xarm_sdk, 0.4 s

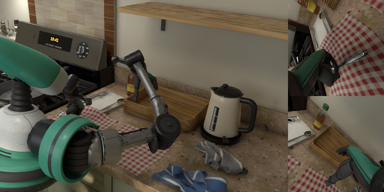R 585 -145 1076, 0 0 -100, 100 0 0, 96, tips 15 -12 123, 21 106 124, 4 106 125, -13 107 122, -28 104 102. L 423 132 938, -27 33 -90, -96 -5 26, 0, tips 18 -36 107, 19 -52 108, 7 -44 67, -10 -42 60, -21 -40 54. Base. Camera -503 -729 1638, 80 42 -42, 48 -87 4
right.set_servo_cartesian([585.0, -145.1, 1075.9, -179.9, 0.0, 90.0])
right.set_gripper_position(850)
right.move_thumb(15.0, -12.0, 123.1)
right.move_index(21.1, 105.6, 124.2)
right.move_middle(4.0, 106.3, 125.3)
right.move_ring(-12.5, 106.7, 121.6)
right.move_little(-28.2, 104.4, 102.2)
left.set_servo_cartesian([422.6, 132.0, 938.5, 163.7, 19.7, -92.4])
left.set_gripper_position(0)
left.move_thumb(17.5, -36.1, 106.9)
left.move_index(19.0, -52.0, 108.1)
left.move_middle(6.7, -43.8, 67.3)
left.move_ring(-10.2, -41.8, 59.8)
left.move_little(-21.5, -40.2, 54.2)
base.move(0.0, 0.0, 0.0)

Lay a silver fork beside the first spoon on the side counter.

right.set_servo_cartesian([584.9, -145.3, 1075.9, -180.0, 0.0, 90.0])
left.set_servo_cartesian([422.0, 131.5, 933.0, 163.9, 19.6, -92.4])
left.set_gripper_position(2)
left.move_thumb(18.2, -40.9, 104.5)
left.move_index(19.3, -49.8, 107.1)
left.move_middle(6.7, -44.5, 67.0)
left.move_ring(-10.4, -41.9, 59.8)
left.move_little(-20.7, -40.1, 53.6)
base.move(-0.1, 0.2, 0.0)
